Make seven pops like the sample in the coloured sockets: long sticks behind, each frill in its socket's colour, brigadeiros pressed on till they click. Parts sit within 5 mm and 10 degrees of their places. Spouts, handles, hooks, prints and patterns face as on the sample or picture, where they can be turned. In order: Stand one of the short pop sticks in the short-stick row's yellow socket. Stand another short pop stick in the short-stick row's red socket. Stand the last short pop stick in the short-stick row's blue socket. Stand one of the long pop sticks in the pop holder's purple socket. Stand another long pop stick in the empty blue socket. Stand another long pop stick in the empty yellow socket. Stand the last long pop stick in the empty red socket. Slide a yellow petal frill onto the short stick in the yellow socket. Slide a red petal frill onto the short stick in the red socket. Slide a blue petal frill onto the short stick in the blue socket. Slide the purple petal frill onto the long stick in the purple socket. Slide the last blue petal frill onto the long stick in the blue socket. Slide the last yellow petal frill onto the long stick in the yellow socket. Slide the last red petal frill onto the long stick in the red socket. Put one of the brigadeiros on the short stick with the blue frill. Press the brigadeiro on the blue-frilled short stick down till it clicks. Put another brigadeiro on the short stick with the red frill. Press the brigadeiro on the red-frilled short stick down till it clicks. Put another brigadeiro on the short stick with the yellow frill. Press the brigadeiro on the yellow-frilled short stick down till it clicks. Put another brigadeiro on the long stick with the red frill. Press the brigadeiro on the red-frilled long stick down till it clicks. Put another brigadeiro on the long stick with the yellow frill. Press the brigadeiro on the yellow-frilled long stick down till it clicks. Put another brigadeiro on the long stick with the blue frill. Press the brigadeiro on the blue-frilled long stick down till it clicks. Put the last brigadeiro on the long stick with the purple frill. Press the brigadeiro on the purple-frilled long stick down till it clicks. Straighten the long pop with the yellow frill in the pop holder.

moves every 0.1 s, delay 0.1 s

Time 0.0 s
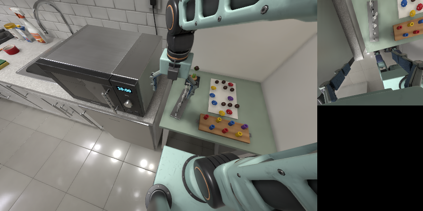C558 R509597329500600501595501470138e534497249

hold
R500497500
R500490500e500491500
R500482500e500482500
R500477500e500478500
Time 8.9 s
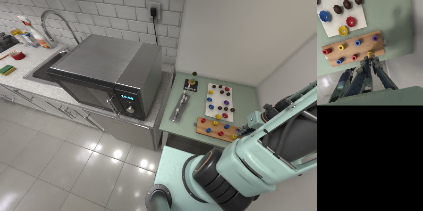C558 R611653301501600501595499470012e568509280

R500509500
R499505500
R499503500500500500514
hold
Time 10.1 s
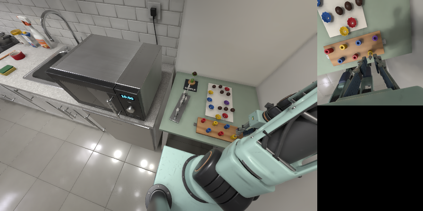C558 R611648301501600501595499470026e566508278

R490450509499501501500
R482455517
R474463524500501500500
R467475531500502500500
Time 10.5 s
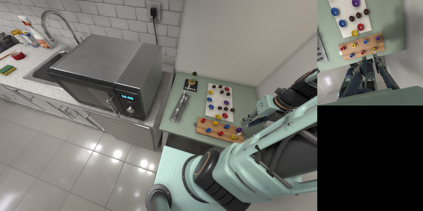C558 R605627307501600501595500469026e552501268

R463486535
R461495538
R460499538500501501500
R459500537500502500500
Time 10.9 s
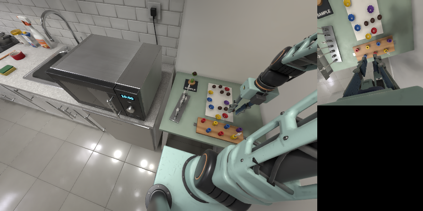C558 R589622322501600501595499467026e545499266

R460500538
R460501538500501501500
R460501538500501501500
R460501537
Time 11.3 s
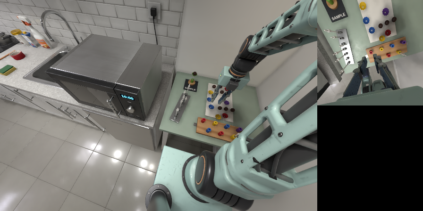C558 R569622341501600500594499465026e543501274

R459501537501501500500
R461506536501502500500
R464512534
R468522530501501501500
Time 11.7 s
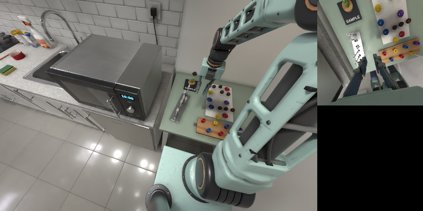C558 R554624355502600500593498463026e541503282

R474531525501501501500
R483538517
R491539510
R496530504
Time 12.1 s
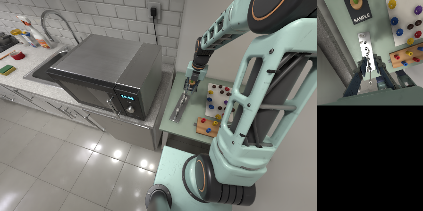C558 R544638365501600500593499462026e539510297

R499519501
R500509500
R501502499500501500500
hold
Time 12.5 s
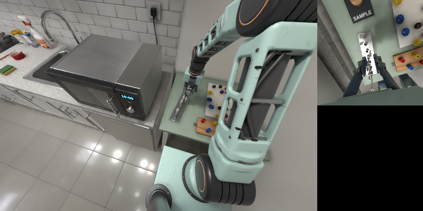C558 R543645366501600500593499462026e539514303

R500500500500500500500
R500501500
R500506500
R501513500
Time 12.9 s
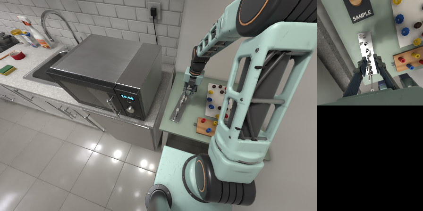C558 R543645366501600500592499462026e539514303

R501521500
R501525500
R500522500
R500516500
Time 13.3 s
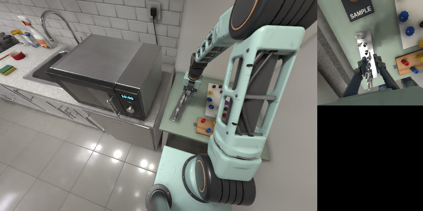C558 R543655366501600500592499462026e539518307

R500509499
R500504500
hold
hold
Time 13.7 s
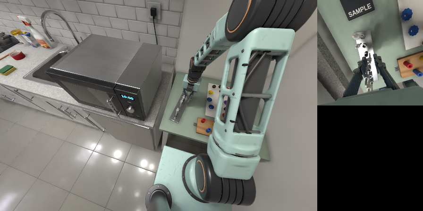C558 R543658366501600500592499462026e540520310

R500500500500500500483
hold
hold
hold
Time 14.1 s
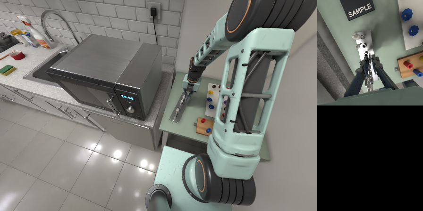C558 R543658366501600500592499462012e540520310

R500499500
R500494500
R500487500500500500496
R500475500
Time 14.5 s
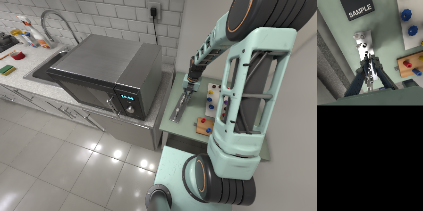C558 R543655366501600500592499462012e539519308

R500465499
R502457497
R507457492
R518470480
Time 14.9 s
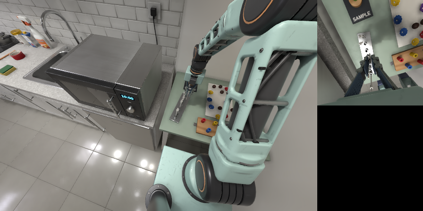C558 R545638364501600501592499462012e539511297

R528486468
R532497463
R533501461
R534503461
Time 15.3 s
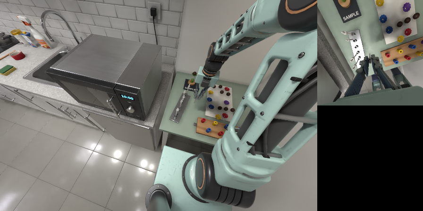C558 R556635351501600501592500462012e542506288

R533504462
R533506462
R532506463
R532507463
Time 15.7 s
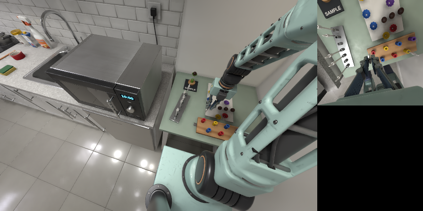C558 R572637332501600501592500462012e546502278

R532507464
R531509465
R530510466500500500500
R527512469
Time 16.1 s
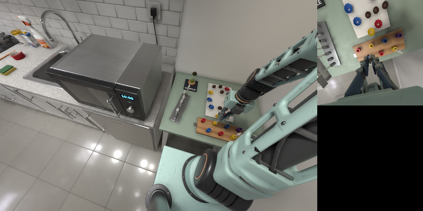C558 R585640318501600501592500462012e550502274

R523514473
R515514482
R507510492
R502506497
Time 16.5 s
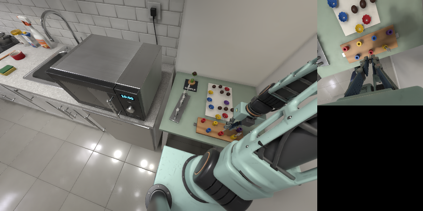C558 R593646308500600501592500462012e556503274

hold
hold
hold
R500502500499500499500
R499506500499500498500
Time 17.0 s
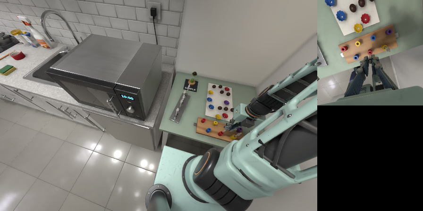C558 R593647307501600500592499462012e557504275

R499510500
R500512500
R500514500
R500515500
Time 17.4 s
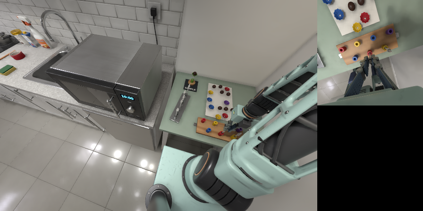C558 R593651307502600499592498462012e558505279

R500513500
R500509500
R500505500
R500503500500500500514
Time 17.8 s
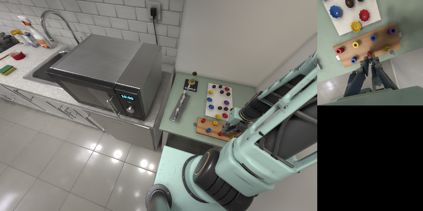C558 R593657307502600499592498462012e562508283

hold
hold
hold
R500498500
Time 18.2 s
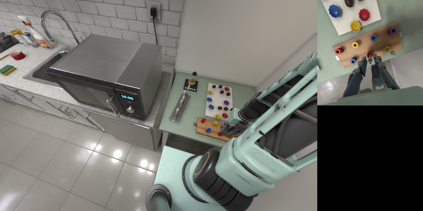C558 R593657307502600499592498462026e563508283

R500494500
R500487500
R499475500
R498466502
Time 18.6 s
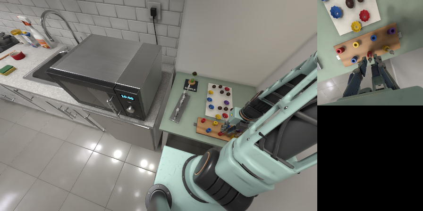C558 R593655307502600500592498462026e561507281

R489471515
R479483531500501500500
R473492541500502500500
R471497542500503500500
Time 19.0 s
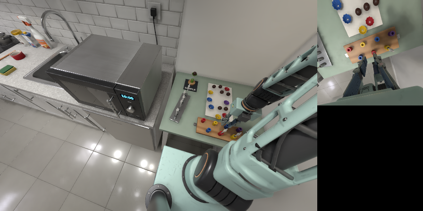C558 R588643314503600500592497461026e552502275

R470499543500504500500
R470500543500504501500
R471500543501503501500
R471500542501503501500
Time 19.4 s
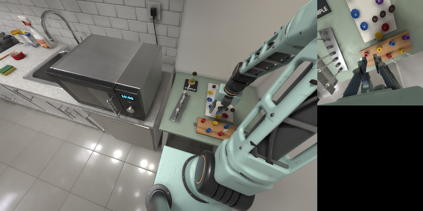C558 R575642333503600499590497456026e548505283

R470500542501503501500
R471501542501503501500
R472501542501503501500
R472501541501503500500
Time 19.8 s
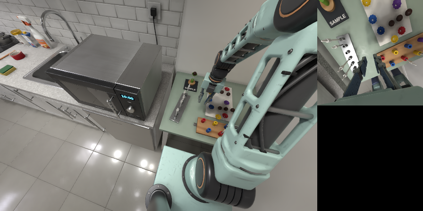C558 R563642352502600499588498452026e544509293

R472502540501503500500
R473503539501503501500
R475503537501503501500
R478504533
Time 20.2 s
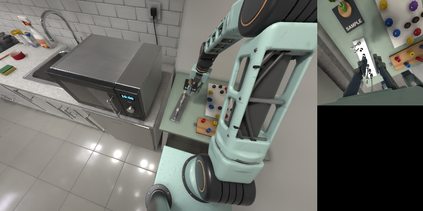C558 R549643372501600500585499448026e538517307

R484506523
R491506513
R497503505
hold
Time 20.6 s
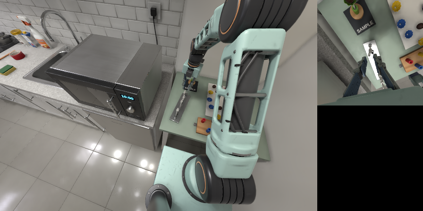C558 R543645380501600500585499447026e536521311

hold
R500500500
R500501500
R500506500
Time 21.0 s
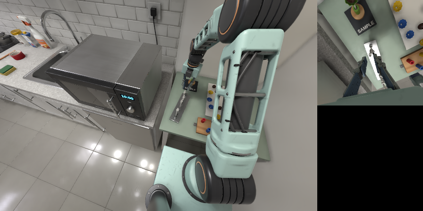C558 R543645381501600500585500447026e536521311

R500512499
R499520500
R499525500
R500523500
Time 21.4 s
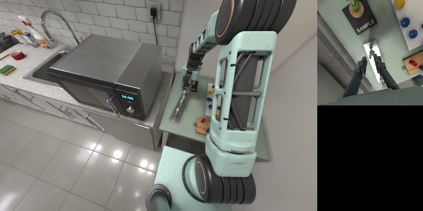C558 R543652381501600500585500447026e536523314

R501516499
R500509500
R500504500
R500501500
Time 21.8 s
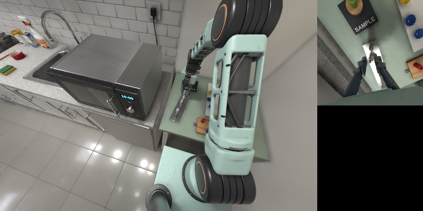C558 R543658380501600500585500447026e537527317

R500500500500501500483
hold
R500500500
hold
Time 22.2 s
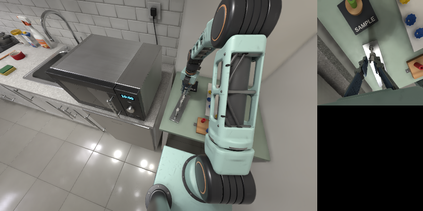C558 R543658380501600500584500446014e537527317

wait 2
R500499500500500500496
R500494500
R500487500
R500475500
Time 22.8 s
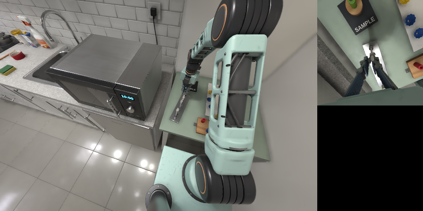C558 R543657380501600500584500446012e537527317

R501466497
R508469482
R516478466
R521487458
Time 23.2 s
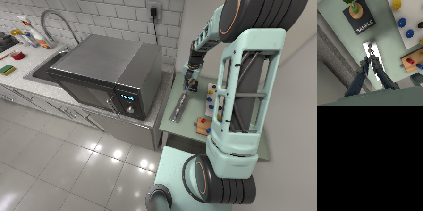C558 R544645377501600501584500446012e537519309

R522493455
R522497454
R522498454
R522499454
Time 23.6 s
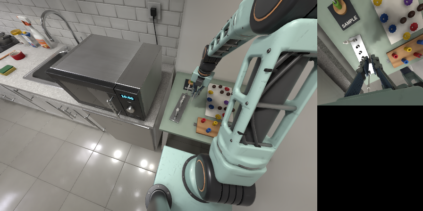C558 R553641358501600501584500446012e541510295

R522500454
R522501455
R521501456
R521503457
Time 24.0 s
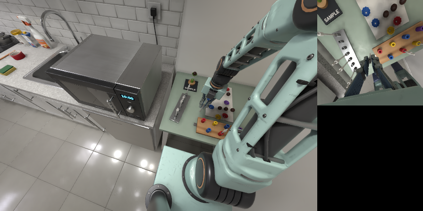C558 R563641337501600501584500446012e543504283

R521505458
R519507461
R516509466
R511510478
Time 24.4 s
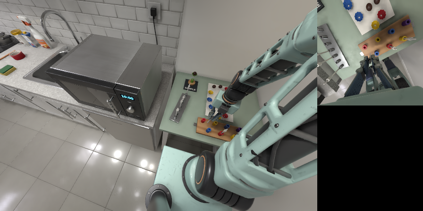C558 R572643319500600501584500446012e546501275

R506510489
R502507496
hold
hold
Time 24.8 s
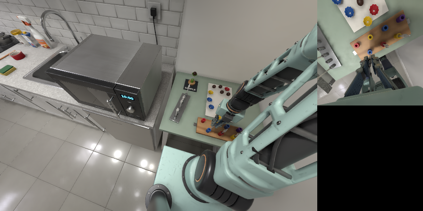C558 R575647312501600500584499446012e548502275

hold
R500503501
R500506501501500501500
R500510501
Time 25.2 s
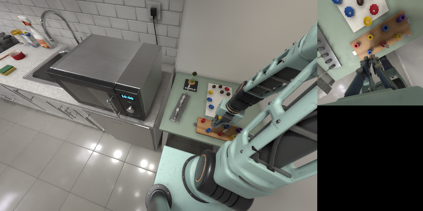C558 R575648313501600500584500446012e548502276

R500512500
R500514500
R500515500
R500513500
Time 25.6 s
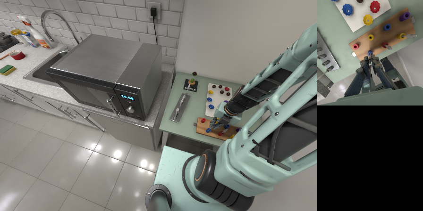C558 R575654313500600501584500446012e552505282

R500509500
R500505500
R500503500500500500514
hold
